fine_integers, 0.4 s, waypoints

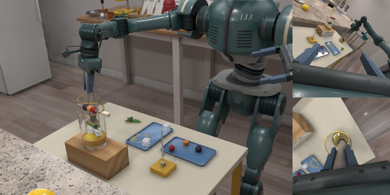R 561 -353 163, 16 -5 -99, -37 -93 -1, 24. L 336 210 279, 53 -82 -20, -74 -57 37, 110. Base. Camera 1349 583 695, -69 -57 -44, -62 78 -6
56056,-35253,16340,30538,-5867,2641,2425,33629,20995,27884,18634,-5877,12316,11000,0,0,0

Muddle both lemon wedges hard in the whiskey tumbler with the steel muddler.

56065,-35313,16442,30456,-5810,2482,84,33762,20904,27848,18651,-5876,12299,11000,-1,1,-1
